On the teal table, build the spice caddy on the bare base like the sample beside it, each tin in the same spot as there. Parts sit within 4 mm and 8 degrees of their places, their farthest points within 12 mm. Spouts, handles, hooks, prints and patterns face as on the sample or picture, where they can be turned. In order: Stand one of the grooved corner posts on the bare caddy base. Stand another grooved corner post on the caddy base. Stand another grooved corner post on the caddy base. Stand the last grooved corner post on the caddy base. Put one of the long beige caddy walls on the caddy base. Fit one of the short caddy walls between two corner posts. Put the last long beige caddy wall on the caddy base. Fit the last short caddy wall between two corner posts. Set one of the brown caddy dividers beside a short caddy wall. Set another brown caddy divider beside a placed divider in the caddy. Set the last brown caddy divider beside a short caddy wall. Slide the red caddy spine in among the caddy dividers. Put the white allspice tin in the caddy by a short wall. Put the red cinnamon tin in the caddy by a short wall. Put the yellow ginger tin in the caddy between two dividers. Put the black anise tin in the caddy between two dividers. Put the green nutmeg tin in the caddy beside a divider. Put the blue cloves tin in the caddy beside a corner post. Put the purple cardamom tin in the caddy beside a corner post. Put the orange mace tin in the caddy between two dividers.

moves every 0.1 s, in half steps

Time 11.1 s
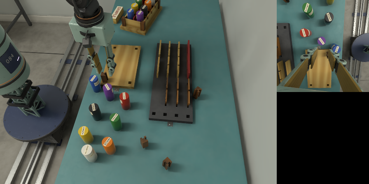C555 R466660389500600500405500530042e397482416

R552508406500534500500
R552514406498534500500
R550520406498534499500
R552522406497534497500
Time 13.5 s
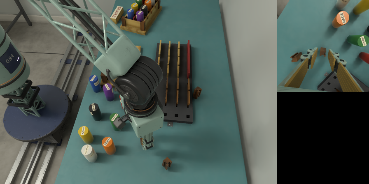C555 R503681323500600500458500591042e421529376

R500526500
R500508500
hold
hold
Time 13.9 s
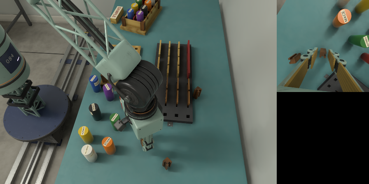C555 R503683323500600500458500591042e421531375

R500500500500502500468
hold
R500500500500500500500
hold
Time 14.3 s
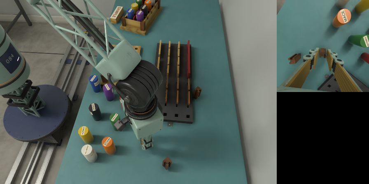C555 R503683323500600500459500591024e421531375

hold
hold
hold
hold
